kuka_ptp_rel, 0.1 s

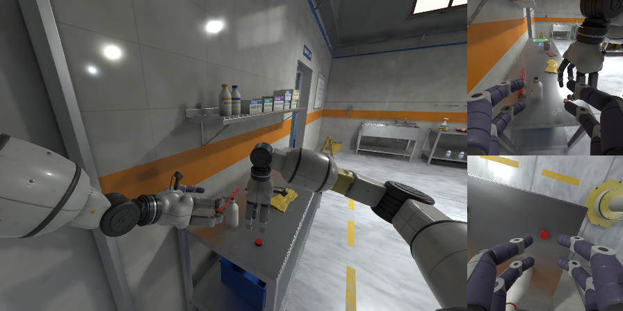R joints 84 49 -71 101 86 -104 -89, 711 -392 135, 4 -2 -100, -76 65 -4, 56, tips 29 -40 234, 29 41 234, -29 41 234, -29 -40 234. L joints 136 6 -142 110 -42 -22 -92, 741 -172 281, 46 -80 -39, -87 -50 0, 100, tips 29 63 235, 29 -63 235, -29 -63 235, -29 63 235. Torso joints 626. Camera 156 -36 675, 88 -37 -31, -39 -92 0

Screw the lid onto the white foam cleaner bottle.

R: PTP_REL {A1 -0.69, A2 -0.93, A3 -0.82, A4 -1.26, A5 -0.75, A6 0.59, A7 -0.55}
R: GRIP(55.4)
L: PTP_REL {A1 -1.72, A2 -0.36, A3 0.13, A4 -0.29, A5 2.12, A6 -2.10, A7 -2.94}
L: GRIP(100.1)
